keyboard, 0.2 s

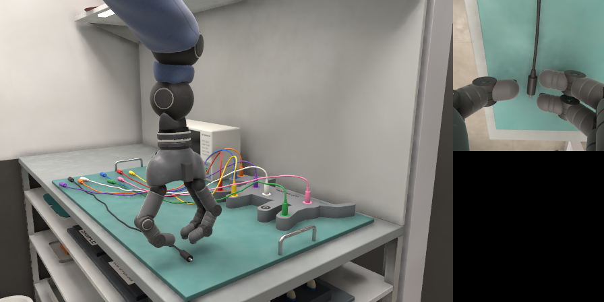R -85 297 638, 4 100 -6, 82 0 58, 20, tips 0 -22 159, 15 20 160, -15 21 160. Base. Camera 1230, 0 19 98, 100 0 0

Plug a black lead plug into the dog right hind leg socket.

> d3 w4 e1
